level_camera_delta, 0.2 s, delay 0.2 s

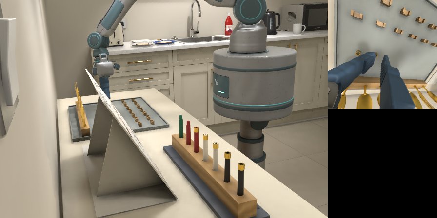R -274 376 1413, 8 97 -22, 29 -24 -93, 19. Base. Camera 444, -1 30 95, 100 4 0

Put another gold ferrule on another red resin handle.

R489511514501500501500 B500500500
